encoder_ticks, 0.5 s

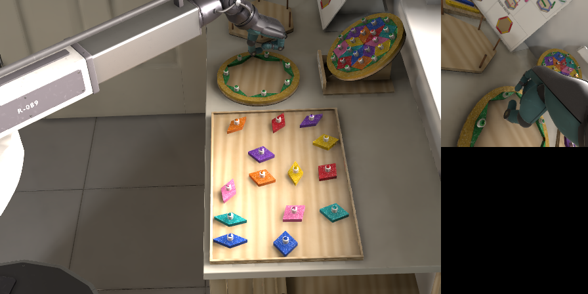R joints -50 91 258 -12 -55 20, 603 647 39, 0 0 -100, 83 56 0, 8, tips 17 29 104, 18 67 105, 6 36 86, -9 31 77, -18 32 69. Torso joints 511. Camera 874 -870 1154, -19 70 -68, 97 22 -4
1474,3079,258,1915,1422,2273,8,17,29,104,18,67,105,6,36,86,-9,31,77,-18,32,69,511

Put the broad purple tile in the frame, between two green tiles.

1551,3080,191,1971,1433,2178,7,17,28,104,18,66,105,6,36,86,-8,31,78,-18,33,71,511
